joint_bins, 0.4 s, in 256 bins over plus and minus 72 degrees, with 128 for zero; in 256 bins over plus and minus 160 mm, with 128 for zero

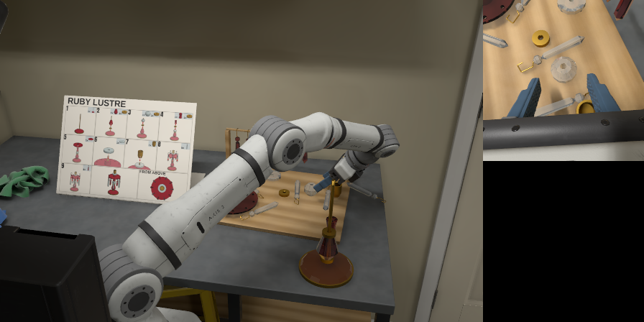R joints 41 60 53 39 86 58, 667 -337 887, 23 63 -74, 94 -33 1, 60. Torso joints 426. Camera -516 -348 1607, 85 18 -49, 20 -98 -2

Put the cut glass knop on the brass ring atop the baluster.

125 129 134 130 121 126 140 128
